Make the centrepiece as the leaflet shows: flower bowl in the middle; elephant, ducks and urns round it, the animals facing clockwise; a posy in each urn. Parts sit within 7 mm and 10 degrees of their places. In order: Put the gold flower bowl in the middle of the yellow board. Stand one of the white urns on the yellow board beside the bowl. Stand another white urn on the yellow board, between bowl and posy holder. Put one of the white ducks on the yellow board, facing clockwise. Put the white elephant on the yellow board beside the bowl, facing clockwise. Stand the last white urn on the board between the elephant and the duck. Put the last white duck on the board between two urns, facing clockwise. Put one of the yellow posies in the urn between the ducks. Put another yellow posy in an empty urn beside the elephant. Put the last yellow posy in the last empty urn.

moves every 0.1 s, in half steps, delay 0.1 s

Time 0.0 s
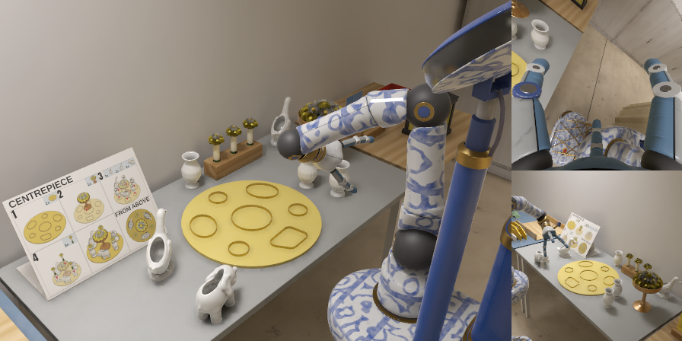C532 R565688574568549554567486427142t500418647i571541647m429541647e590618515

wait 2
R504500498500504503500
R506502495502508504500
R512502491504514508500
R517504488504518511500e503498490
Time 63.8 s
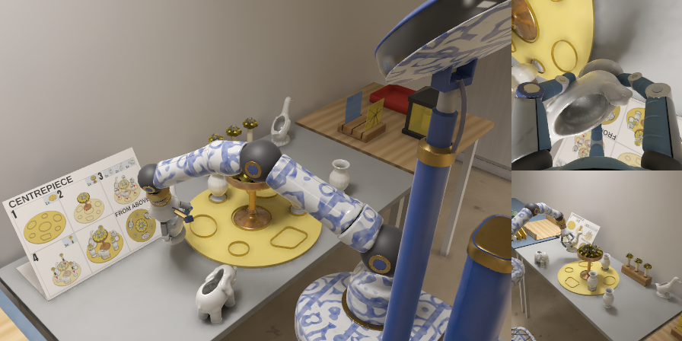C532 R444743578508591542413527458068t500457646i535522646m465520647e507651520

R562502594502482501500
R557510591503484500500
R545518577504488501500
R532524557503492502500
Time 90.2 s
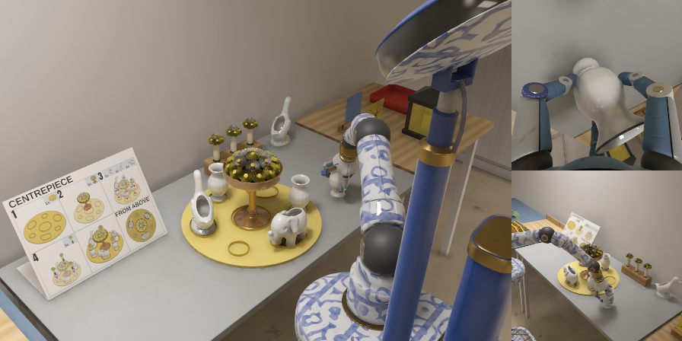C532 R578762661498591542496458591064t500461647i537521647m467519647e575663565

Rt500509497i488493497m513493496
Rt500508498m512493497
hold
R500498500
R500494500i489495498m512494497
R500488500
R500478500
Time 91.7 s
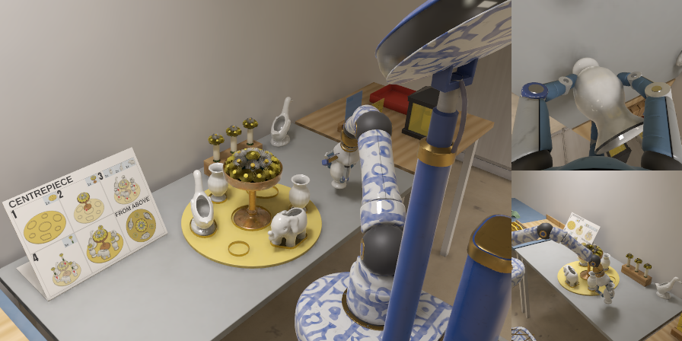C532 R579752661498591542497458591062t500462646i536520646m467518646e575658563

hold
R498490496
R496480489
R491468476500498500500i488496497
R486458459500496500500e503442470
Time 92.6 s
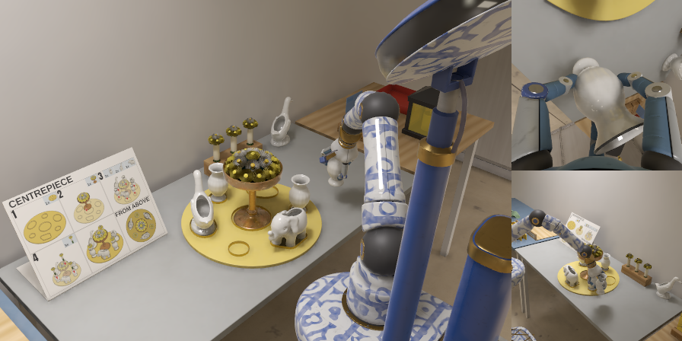C532 R570737640496590543491457590062t500462646i536521646m467518646e574635548

R453454397497488500500
R451458395497488500500
R450460397497488500500
R446462399497488500500
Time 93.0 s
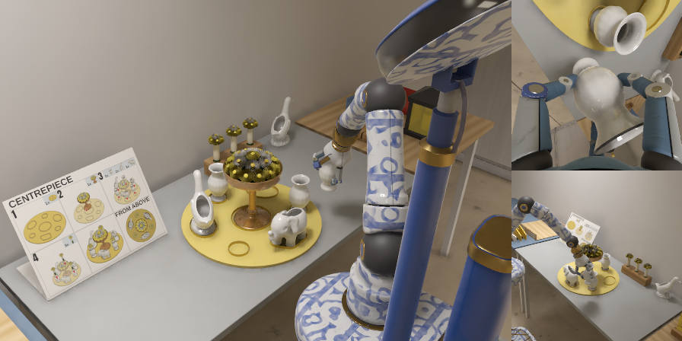C532 R561729620492590542483457589062t500462646i536521646m467518646e571621531

R442462401497486500500
R438464403497486500500
R433468407497486500500
R425472411500486500500
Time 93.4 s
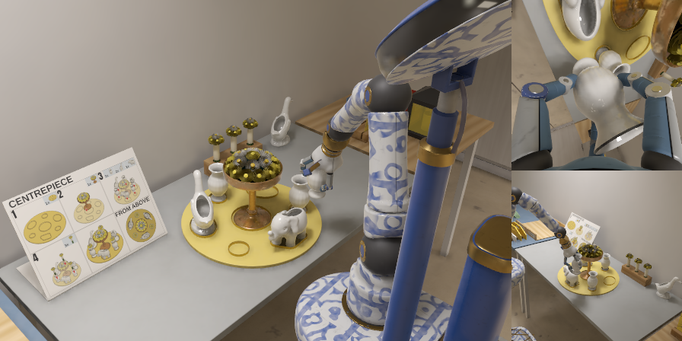C532 R548722600488591541475458587062t500462646i536521646m467518646e568612513

R415478416500486500500
R409484424497486500500
R404496438497486500500
R402508451499488502500
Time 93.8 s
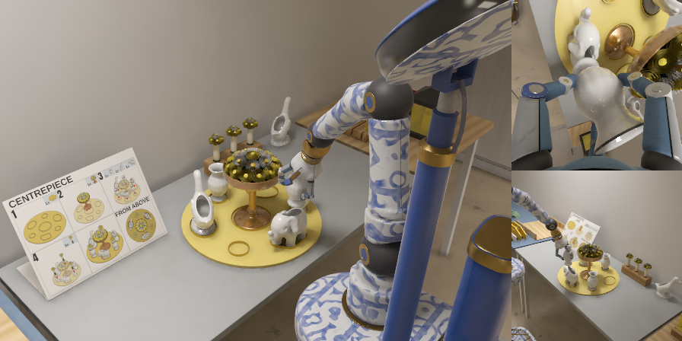C532 R529718584484591539466458584062t500462646i536521646m467518646e565609503

R396522465499488502500
R395534476499488502500
R398550489499488502500
R405564496499490502500
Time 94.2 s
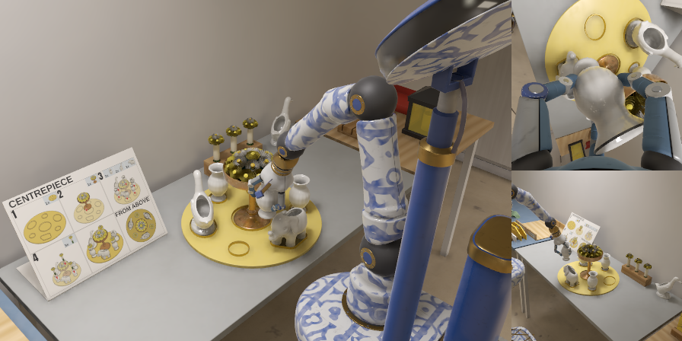C532 R507726578481591537459458581062t500462646i536521646m467518646e555612509

R419574501500490500500
R434578505500492500500
R456572505502494501500
R476562505500496503500
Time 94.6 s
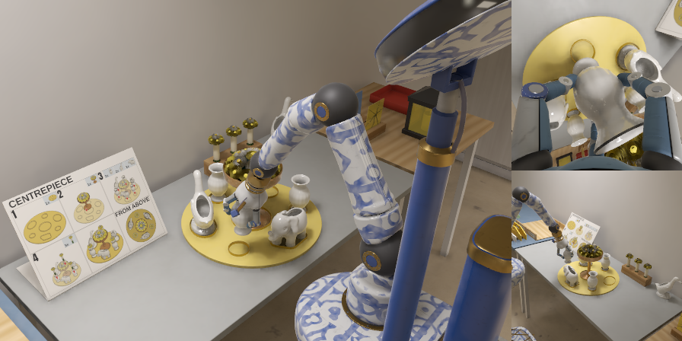C532 R492742579479591536454458579062t500462646i536521646m467518646e538621517

R490546503
R498532503500498500500
R500516500i489495498m512496497
hold
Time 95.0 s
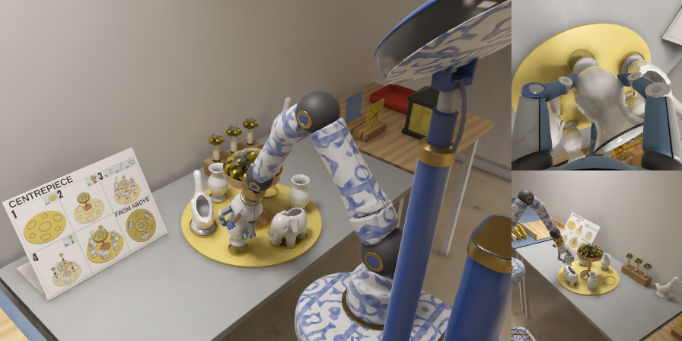C532 R490750579478591535453458578062t500462646i536521646m467518646e533626520

hold
hold
hold
R500504503
R502512504
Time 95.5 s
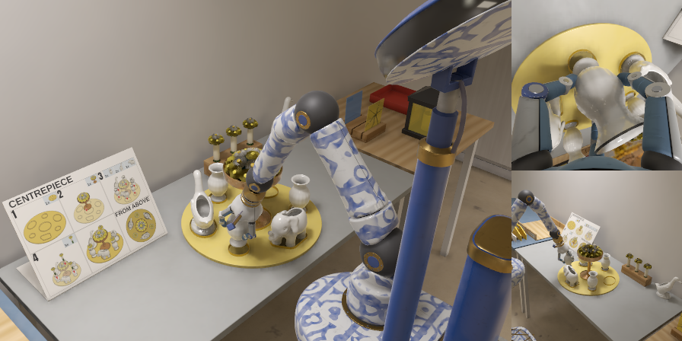C532 R491750579478591536453458578062t500462646i536521646m467519646e533626521

R502520507
R502526507501500498500
R502526504
R500522500
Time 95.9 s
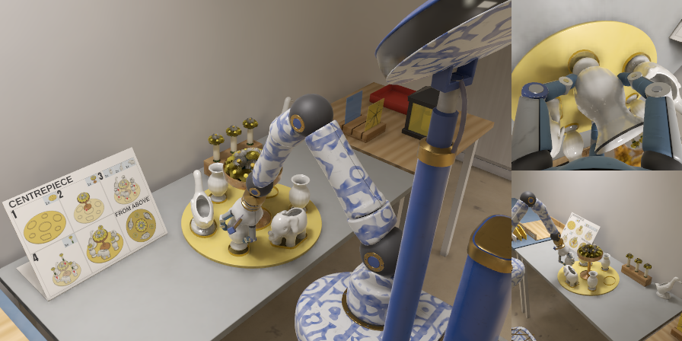C532 R491756581479591536453458578062t500462646i536521646m467519646e529629522

R500516500
R500512500
R500506500m512494497
R501504498t500506498i491497498m509496498
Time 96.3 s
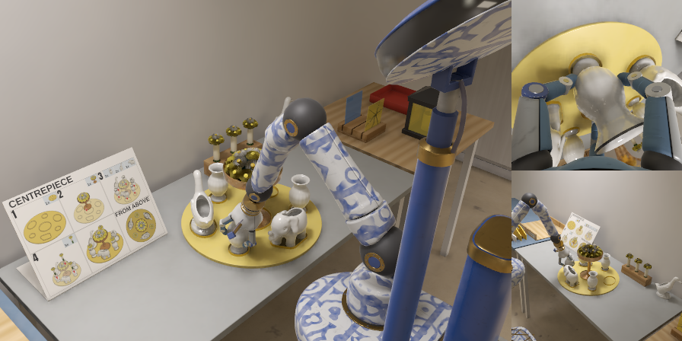C532 R491759581479591536453458578062t500462646i536521646m467519646e527631523

Rt500502500i497499500m503499500
Rt500499500i501500500m499500500
Rt500498500i501500500m499501500
Rt500498500i502501500m499501500
Rt500497500i502501500m499501500
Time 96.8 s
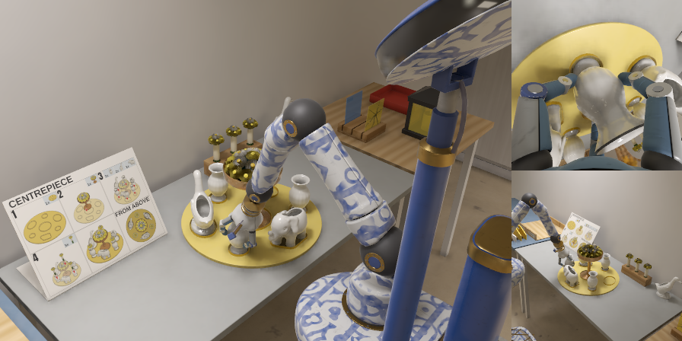C532 R491759580479591536453458578066t500460646i538522646m465520647e526631523

Rt500494500i505503500m494503500
Rt500489500i509505500m490506500
Rt500485500i513508500m486508500
Rt500486500i512507500m487508500
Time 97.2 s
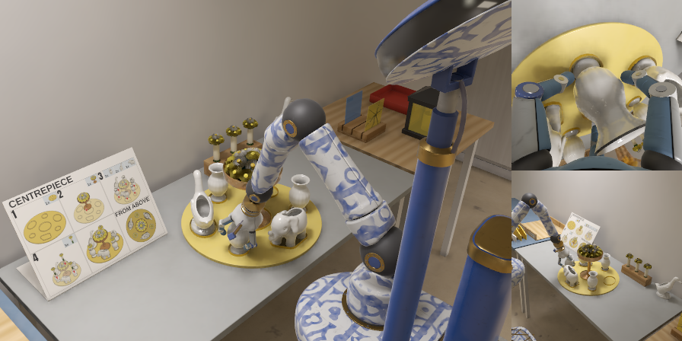C532 R491759580479591536453458578086t500450647i546526647m457525647e526631523

Ri507504500
Rt500495500i502501500
Rt500498500
hold
hold
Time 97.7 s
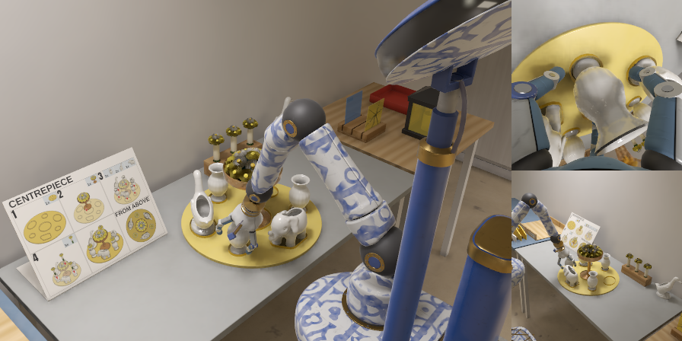C532 R491759580479591536453458578104t500440647i552530647m448530647e526631523

hold
R501492498
R502484494
R507470488
R510456483
R513444480
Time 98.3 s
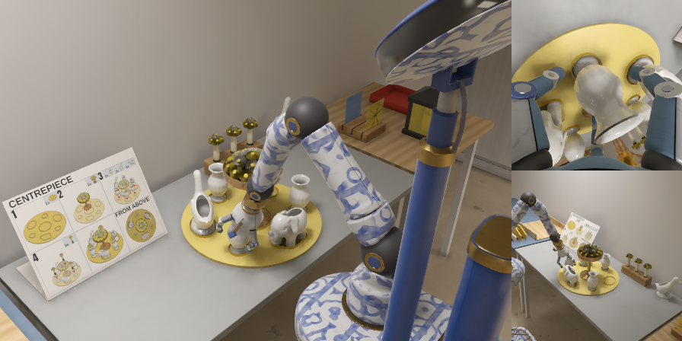C532 R492754579479591536453458578104t500440647i552530647m448530647e530627520

R514436478t500498500i502501500m497501500
R514430478t500494500i505503500m494503500
R514422478498502499500
R514408481498506499500
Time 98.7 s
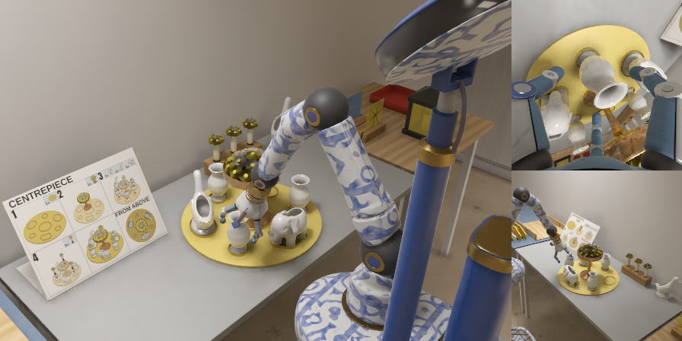C532 R495740574479591536453458578111t500437647i555532647m445532647e542617512

R516398482497510498500
R518396486495514496500
R518400496495514496500
R516416509495514496500
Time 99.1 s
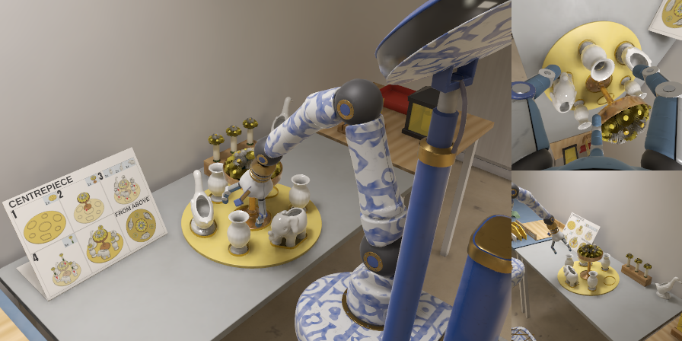C532 R499719571483592536459460582116t500434647i557533647m443533647e556610501

R514432521497512498500
R512448531497512498500
R511462538497512498500
R509476542498510496500
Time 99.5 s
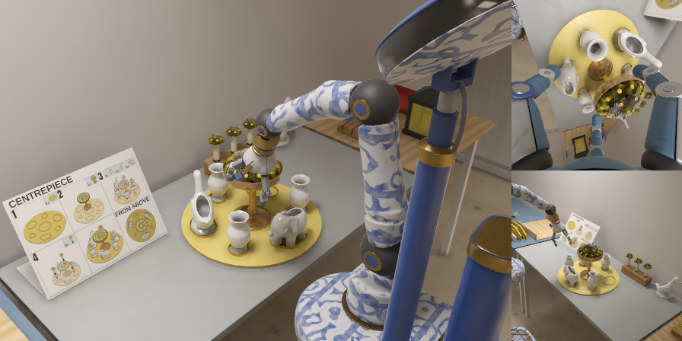C532 R502705576488593535466463586116t500434647i557533647m443533647e558610500

R506486542500508497500
R504492535498506499500
R501496526498504499500
R498498513500502500500
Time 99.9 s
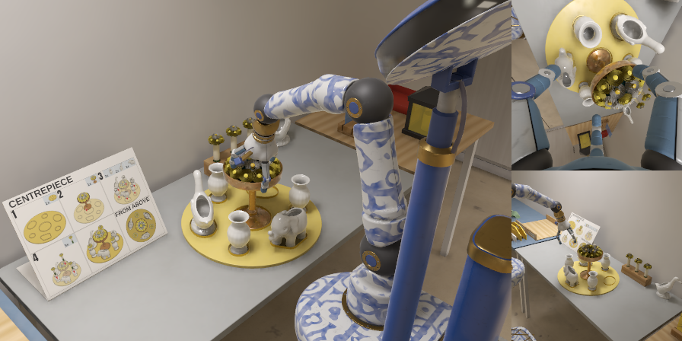C532 R503702584491594534470465589116t500434647i557533647m443533647e555611504

hold
hold
hold
hold
B502496500
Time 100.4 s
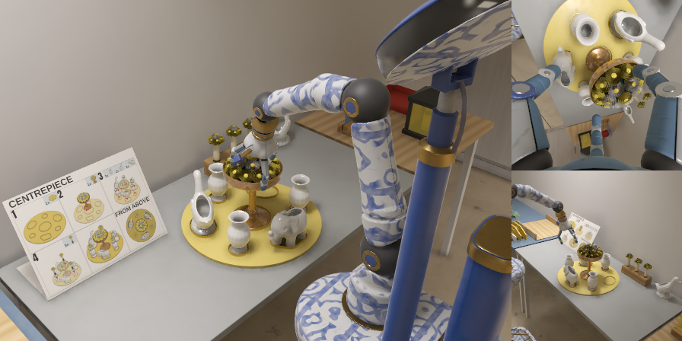C532 R503702585492594534470465589116t500434647i557533647m443533647e555611505

B505489500
R502500504 B509481500
B512474501
B515467501
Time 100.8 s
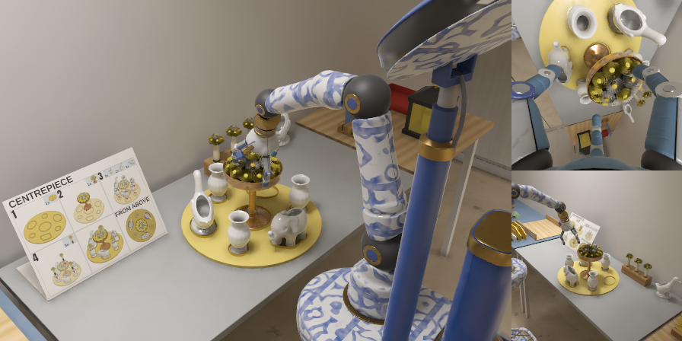C532 R505702592492594534470465589116t500434647i557533647m443533647e557611512

B519461501
R502500501 B522455501
B524450501
B525445501
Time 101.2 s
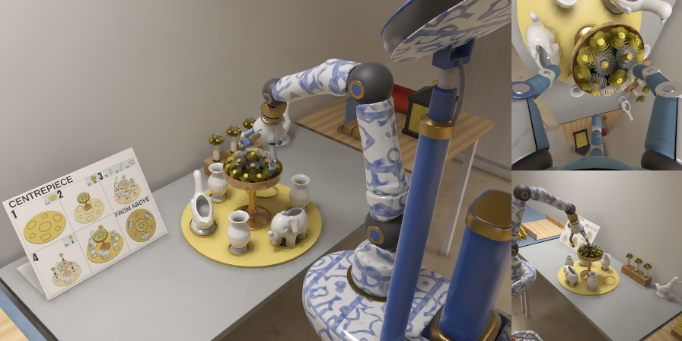C532 R510702612491594534470465589116t500434647i557533647m443533647e563611532

B527441501
B529438501
B530437501
B531436501
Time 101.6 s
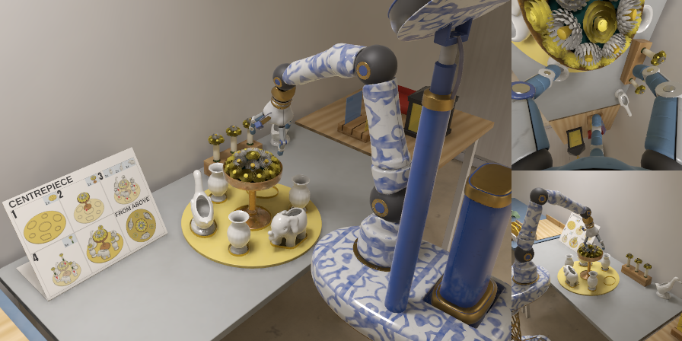C532 R518702640491594534470465589116t500434647i557533647m443533647e571611560

B531436502
B530436502
B528438501
B527441501
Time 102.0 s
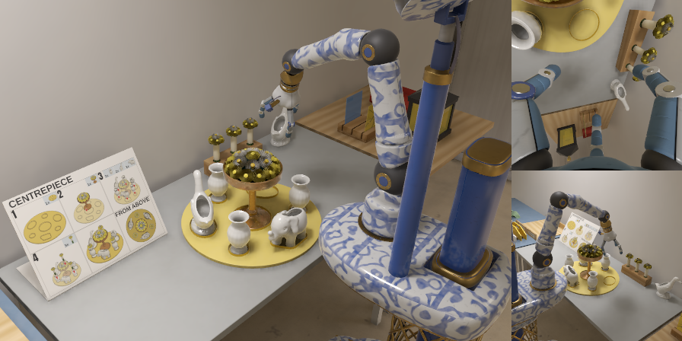C532 R526702669491594534469465588116t500434647i557533647m443533647e579611589

B526445501
B524450501
B522455501
B519461501
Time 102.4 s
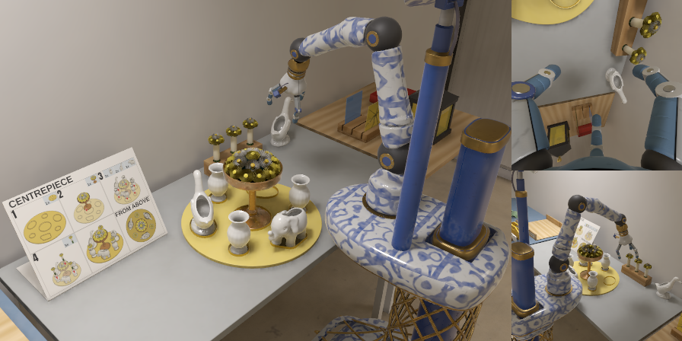C532 R532702692491594534469465588116t500434647i557533647m443533647e585611613

B516467501
B512474500
B508481500
B505489500
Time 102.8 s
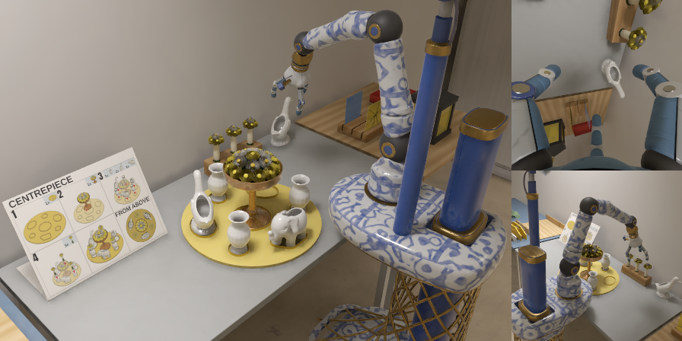C532 R535702705491594534469465588116t500434647i557533647m443533647e589611625

hold
hold
hold
hold
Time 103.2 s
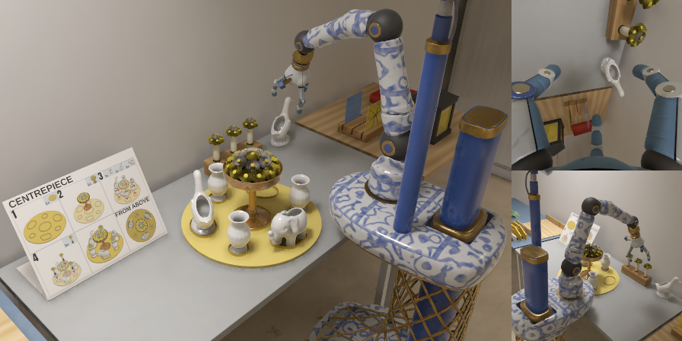C532 R535702705491594534469465588116t500434647i557533647m443533647e589611626

hold
hold
R500500510500502500500
R500502527498506499500
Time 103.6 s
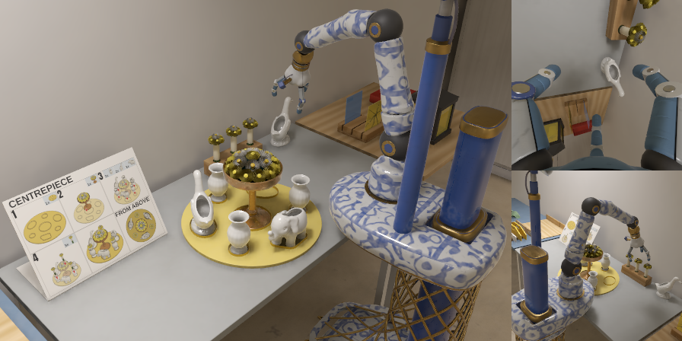C532 R535702706491594534469465588116t500434647i557533647m443533647e589611627

R497508548497510498500
R493516565496514499500
R487530583496518499500
R482542594494520498500
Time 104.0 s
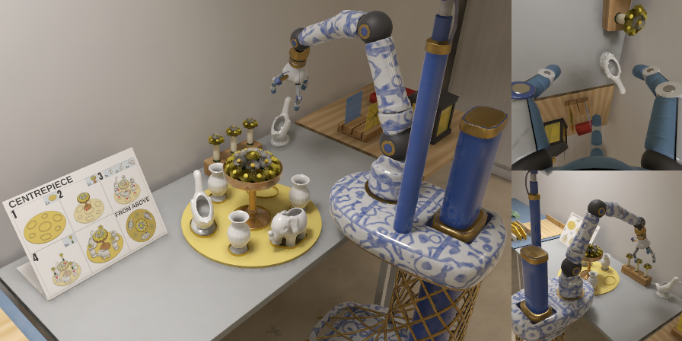C532 R534706720496595532478468592116t500434647i557533647m443533647e581617638

R477554593494522498500
R477562588496520499500
R480570580497518500500
R484576571497518500500
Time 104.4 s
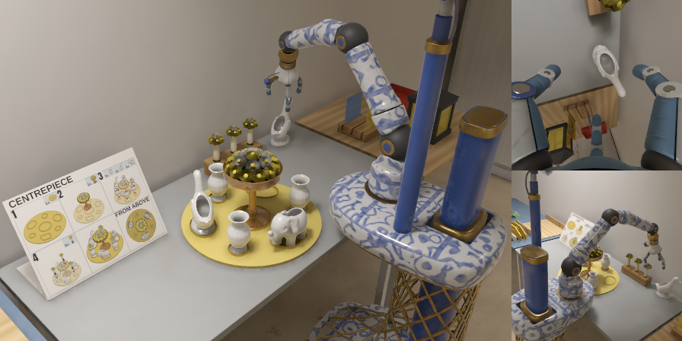C532 R530719738502596527492473596116t500434647i557533647m443533647e569633656

R488584559497516500500
R492588547497514500500
R498580533499512502500
R500568520499508502500
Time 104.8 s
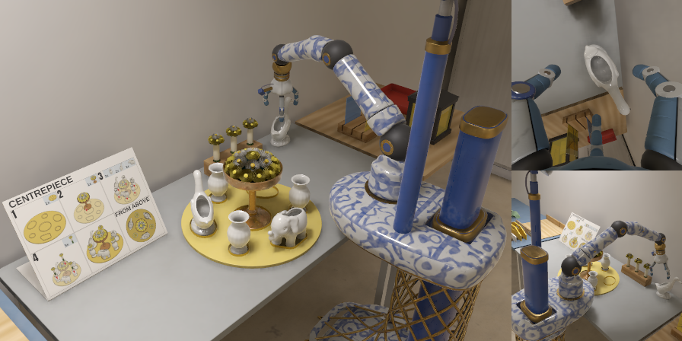C532 R528737749505597524503476597116t500434647i557533647m443533647e563649667

R502550511500504500500
R501532506500502500500
R502516501
hold
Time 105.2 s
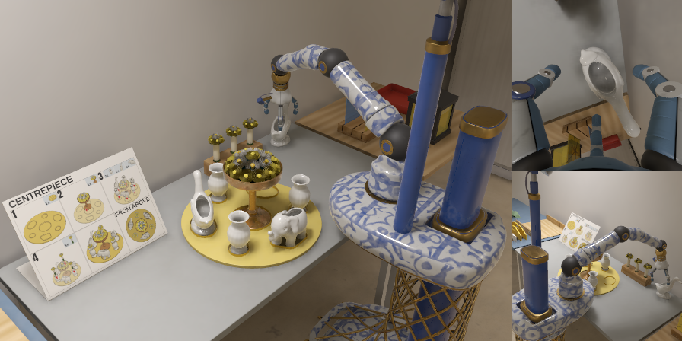C532 R528745750506597523505477597116t500434647i557533647m443533647e562655669

hold
hold
hold
R502510504500502500500
R504522508
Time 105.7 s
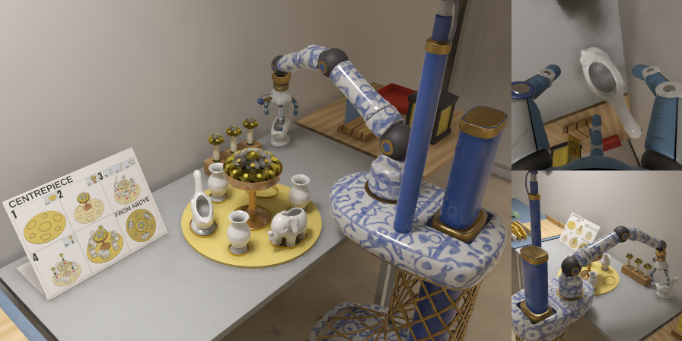C532 R528745750506597523505477597116t500434647i557533647m443533647e562655670

R505542514500502500500
R507556518502502501500t500506500i498499500m502499500
R507562518i496498500m504498500
R506556515t500506500
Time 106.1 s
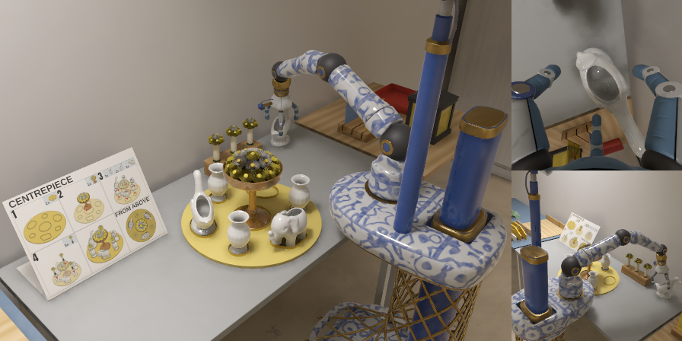C532 R530755753506597523506476597113t500437647i556532647m443532647e562663673

R502546511500500500500i496498500m504498500
R501534508t500501500i496498500m504498500
R501520506i496498500m504498500
R502512501t500501500i497498500
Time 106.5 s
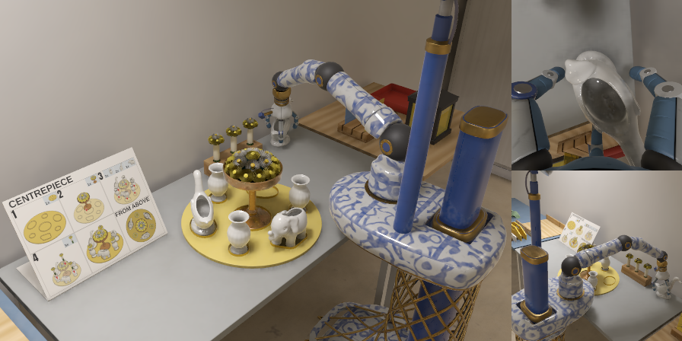C532 R530764756506597523506477597102t500441647i551530647m449530647e561670675

R502504501t500499500i499499500m501499500
Rt500504500i494496500m506497500
R500500500t500501500i498499500m501499500
Rt500505500i496498500m504498500
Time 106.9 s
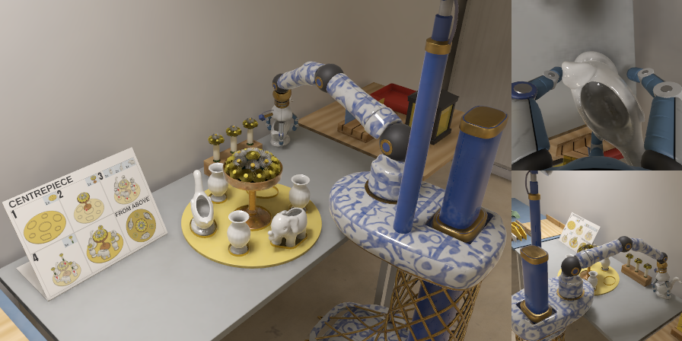C532 R530765756506597523506476597096t500442647i548528647m452528647e561670676

Ri496498500m504498500
Rt500504500
Rt500503500i496497500m504498500
Rt500503500i496497500m504497500
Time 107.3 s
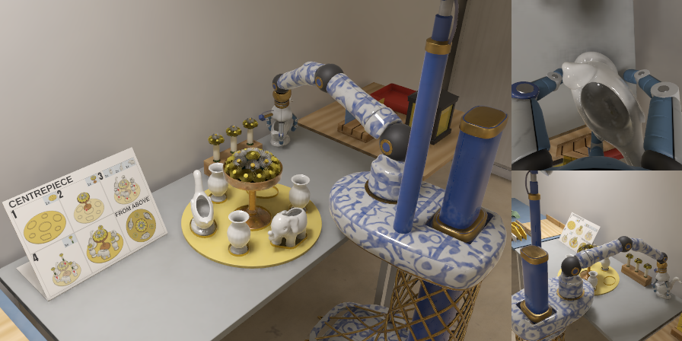C532 R530765756506597523506476597088t500446647i544525647m456526647e561670676

Rt500504500i496497500m504497500
Rt500505500i496498500m504497500
Rt500505500i496498500m504498500
Rt500505500i496498500m504498500
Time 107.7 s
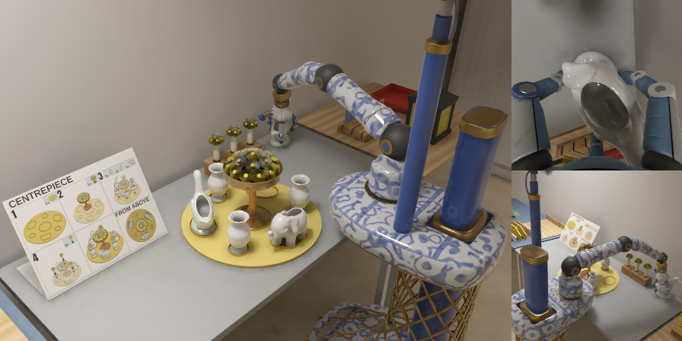C532 R530765756506597523506476597078t500451647i540523647m460523647e561670676

Rt500505500i496498500m505498500
Rt500505500i500500499m505497500
Rt500505500i501500500m505497500
Rt500499500m505497500
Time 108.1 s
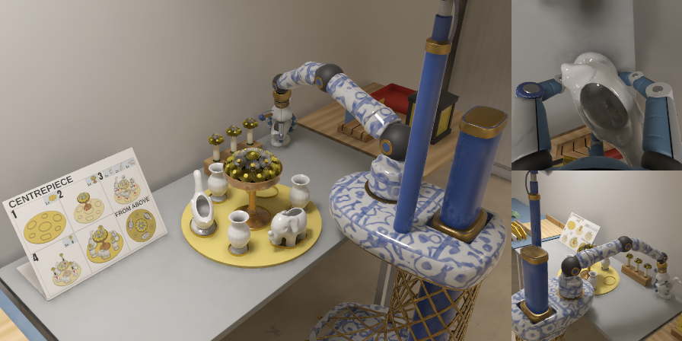C532 R530765756506597523506476597070t500456647i538522647m465520647e561670676

Rt500499500m505497500
Rm505497500
Rm505497500
Rm505497500
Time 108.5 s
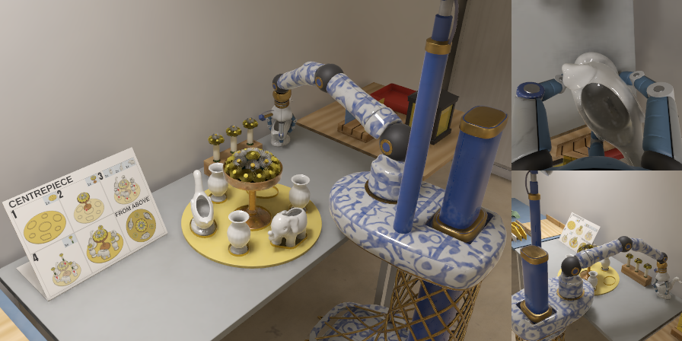C532 R530765756506597523506476597067t500455647i539522647m470517647e561670676

Rm505497500
Rt500501500i499500500m501499500
Rt500505499i493497499m506497498
Rt500510498i487493497m511494495
Rt500512498i484491497m514492494
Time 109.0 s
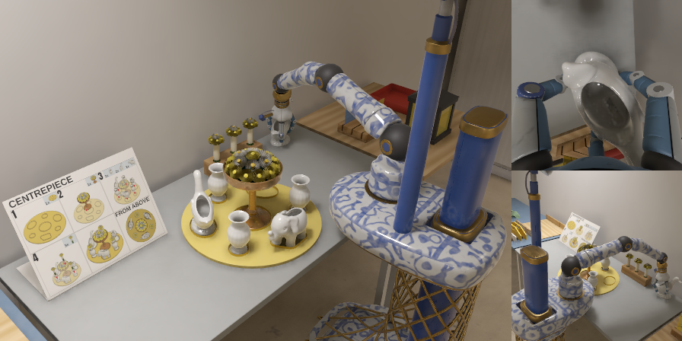C532 R530765756506597523506476597061t500457646i538522647m475514646e561670676

Ri485492497
Rm512494495
R500494500
R500488500i486491497
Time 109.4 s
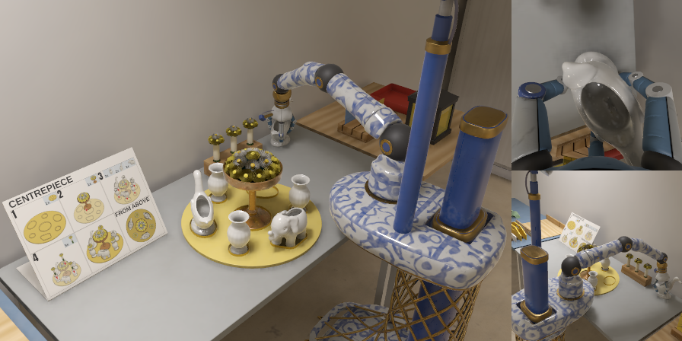C532 R530765756506597523506477597059t500458646i537521647m475513646e561670676

R500476500m512495496
R500468500
R500460500
R501462498
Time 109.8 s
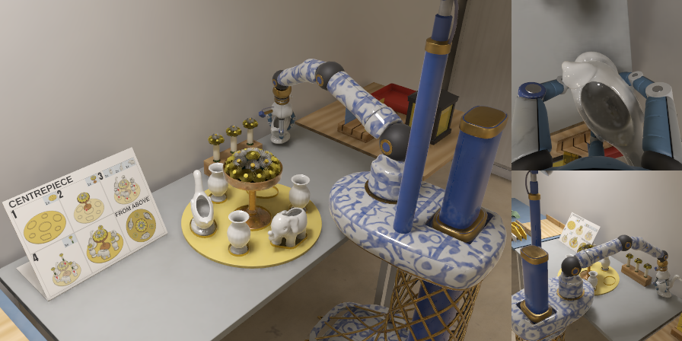C532 R530759756506597523506477597059t500458646i537521647m476513646e562667675

R501470498
R500478500
R500488500
hold
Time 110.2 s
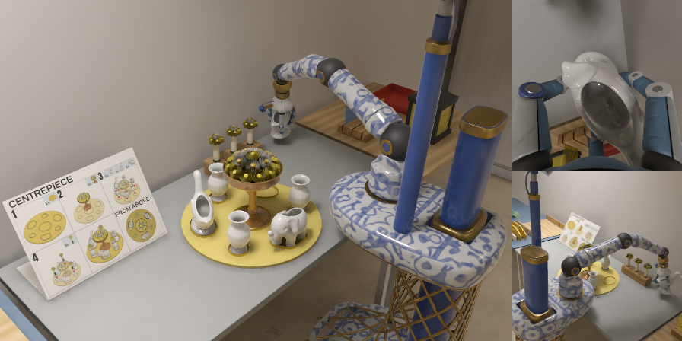C532 R530755756506597523506477597059t500458646i537521647m476513646e562664674

hold
hold
B497502500
B489507500
B477513500
